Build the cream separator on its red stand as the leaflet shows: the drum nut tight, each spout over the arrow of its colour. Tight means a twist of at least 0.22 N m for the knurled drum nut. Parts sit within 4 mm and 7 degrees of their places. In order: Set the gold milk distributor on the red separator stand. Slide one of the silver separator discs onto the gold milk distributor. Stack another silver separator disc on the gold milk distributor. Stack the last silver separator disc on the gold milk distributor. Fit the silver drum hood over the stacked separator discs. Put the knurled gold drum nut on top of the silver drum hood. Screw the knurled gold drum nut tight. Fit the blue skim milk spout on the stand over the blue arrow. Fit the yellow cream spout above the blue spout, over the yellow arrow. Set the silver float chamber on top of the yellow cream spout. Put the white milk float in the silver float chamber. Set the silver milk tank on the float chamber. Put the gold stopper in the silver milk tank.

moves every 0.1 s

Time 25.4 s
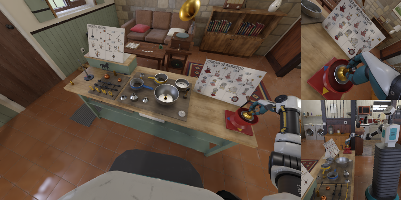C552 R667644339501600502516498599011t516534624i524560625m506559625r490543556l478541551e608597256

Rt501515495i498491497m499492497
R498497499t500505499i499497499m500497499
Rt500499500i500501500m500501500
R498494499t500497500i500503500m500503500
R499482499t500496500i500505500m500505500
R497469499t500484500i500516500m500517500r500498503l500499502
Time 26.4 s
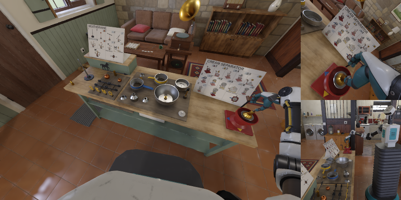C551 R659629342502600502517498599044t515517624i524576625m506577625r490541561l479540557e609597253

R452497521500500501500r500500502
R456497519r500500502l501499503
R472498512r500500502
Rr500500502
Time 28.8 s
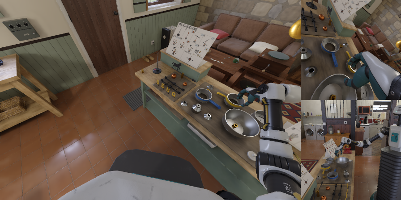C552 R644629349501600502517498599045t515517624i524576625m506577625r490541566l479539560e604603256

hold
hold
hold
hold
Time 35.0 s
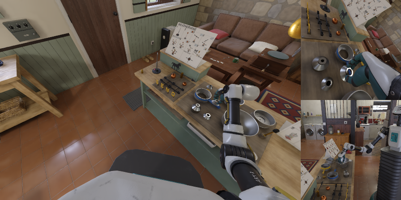C552 R619641359503600499509501600024t515526624i524563625m507566625r490542556l478542551e582615267

R548482475500497499500
R549481475500497499500
R548482476500497499500
R548481476500497499500
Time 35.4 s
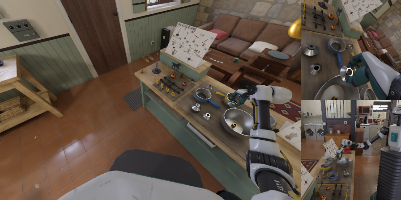C552 R639635350505600499504500600024t515526624i524563625m507566626r490542556l478542551e599607259

R548481475500498499500
R548481475500498498500
R547481475500497498500t501510498m499494498r499501499
R547481476500497499500
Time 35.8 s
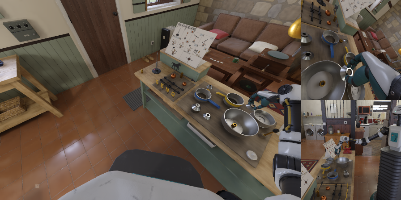C552 R659628340507600499500501600024t515526624i524563625m506566625r490543556l478542551e610596254

R542483478500498499500
R525489486t501511497m500493497
Rt501512497i499495499
Rt501509498i499496499m500495498
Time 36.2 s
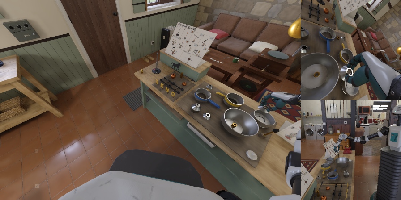C552 R668625336507600500499500600024t515526624i524563625m506566625r490543556l478542551e614589254

R498498499
hold
B500498497
B499493489
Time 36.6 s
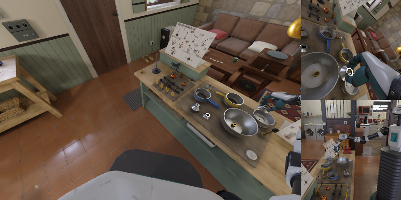C552 R669624335507600499499501600024t515526624i524563625m506566625r490543556l478542551e614590254

B498485476
B496477463
B494470452
B493465443
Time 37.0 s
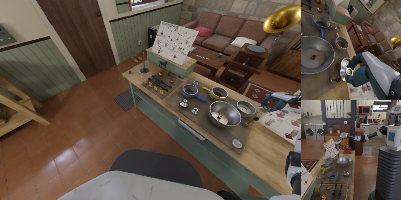C552 R669625335507600499499501600024t515526624i524563625m506566625r490543556l478542551e612589256

B492461436
B492459432
B491457430
B491457430
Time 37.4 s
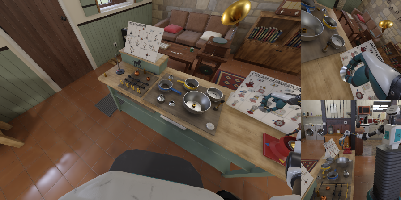C552 R669625335507600499499501600024t515526624i524563625m506566625r490543556l478542551e611590257

B492460434
B493464440
B494469449
B496474459
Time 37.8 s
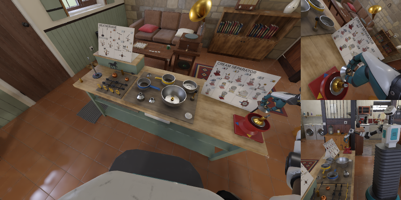C551 R668625336507600500499500600024t515526624i524563625m506566625r490543556l478542551e611590256

B497483472
B498491484
hold
hold
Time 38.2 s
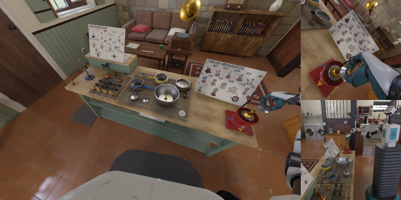C551 R668624336507600500499500600024t515526624i524563625m506566625r490543556l478542551e613590254

Rt499509498m500494498
hold
hold
hold
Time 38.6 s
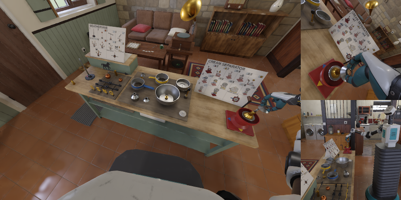C552 R669625335507600499499501600024t514526624i524563625m506566625r490543556l478542551e614590254

hold
hold
R494504505502500500500
R491512509504500500500
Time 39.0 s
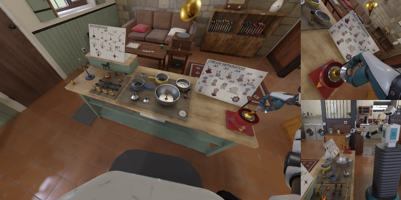C552 R668626337507600501499499600024t514526624i524563625m506566625r490543556l478542551e614590254

R492522507504500500500
R496526502
R499527499
R499524499t501509498i500497499
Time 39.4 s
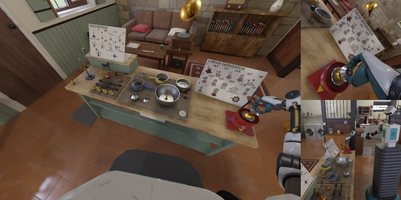C552 R667637338507600504499496600024t514526624i524563625m506566625r490543556l478542551e611594254

R498521499
R498518499
R498515499
R498512499
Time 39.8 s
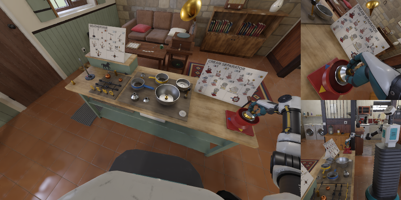C552 R666645339507600504499496600024t514526624i524563625m506566625r490543556l478542551e609596256

R499509499
R499506499
R498502499
hold
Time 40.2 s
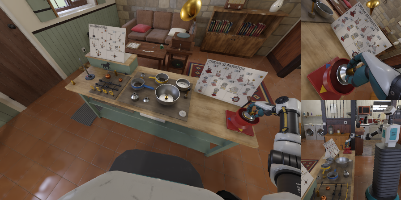C552 R667648339507600504499496600024t514526624i524563625m506566625r490543556l478542551e608597257

hold
hold
Rt501505499i500499500m500497499
R499497499t500499500i500499500m500499500
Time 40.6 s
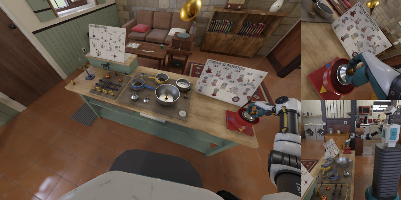C552 R667648339507600504499496600025t515525624i524564625m506566625r490543556l478542551e608597257

Rt500498500i500502500m500502500
R498494499t500496500i500504500m500504500
R498481499t500492500i500512500m500510500r500499502l500499502
R497466499t500494500r501497503l500498504
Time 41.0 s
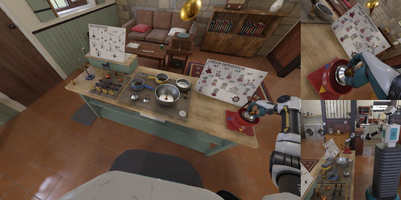C552 R667644339507600504499496600039t515519624i524572625m506574625r490542557l478541552e609596256

R493455501r500498506l500499503
R486454504i499502500r500499503l501499505
R471468511500499500500r500500502
R456483518500498500500r500500502l501499504
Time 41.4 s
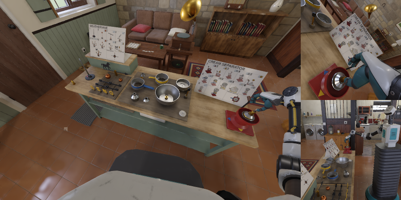C551 R659629342507600504499496600045t514517624i524576625m506577626r490540562l479539558e611595253

R449495521499497501500l500500502
R454497520500497501500r500500502
R472498512500498500500r500500502
R489499503r500500502
